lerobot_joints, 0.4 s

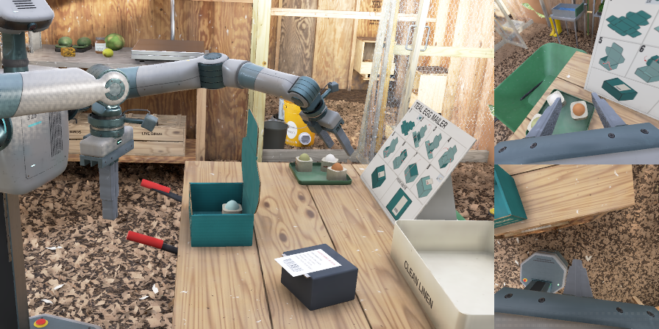R joints 132 58 -116 115 -66 91 -128, 500 -337 1012, 0 0 -100, 0 -100 0, 0. L joints 102 33 -104 62 -120 83 -94, 859 456 962, 39 54 -74, 81 -58 0, 72. Torso joints 580. Base. Camera 1038 -1306 1510, -24 91 -33, 96 27 5
{"right_j1.pos": 132.5, "right_j2.pos": 57.7, "right_j3.pos": -116.3, "right_j4.pos": 115.4, "right_j5.pos": -66.4, "right_j6.pos": 90.5, "right_j7.pos": -127.5, "right_grip.pos": 0, "left_j1.pos": 101.6, "left_j2.pos": 32.7, "left_j3.pos": -104.2, "left_j4.pos": 61.9, "left_j5.pos": -119.6, "left_j6.pos": 83.1, "left_j7.pos": -94.3, "left_grip.pos": 57, "t1.pos": 579.9, "forward.pos": 0.0, "left.pos": 0.0, "turn_left.pos": 0.0}

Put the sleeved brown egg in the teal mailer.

{"right_j1.pos": 132.4, "right_j2.pos": 57.7, "right_j3.pos": -116.3, "right_j4.pos": 115.4, "right_j5.pos": -66.4, "right_j6.pos": 90.5, "right_j7.pos": -127.5, "right_grip.pos": 0, "left_j1.pos": 98.6, "left_j2.pos": 32.2, "left_j3.pos": -104.9, "left_j4.pos": 61.5, "left_j5.pos": -120.8, "left_j6.pos": 81.8, "left_j7.pos": -90.8, "left_grip.pos": 57, "t1.pos": 579.9, "forward.pos": 0.0, "left.pos": 0.1, "turn_left.pos": 0.0}
